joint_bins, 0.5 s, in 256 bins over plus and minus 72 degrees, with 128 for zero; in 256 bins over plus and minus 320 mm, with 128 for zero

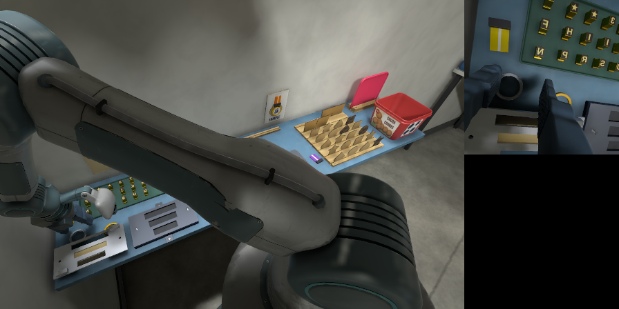R joints -31 64 87 -34 30 -97, 595 260 53, 20 -21 -96, -38 -92 12, 54. Torso joints 211. Base. Camera 34 182 733, 51 -46 -73, -67 -74 0

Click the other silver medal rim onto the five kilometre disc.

126 131 124 126 127 127 152 128 128 128 128
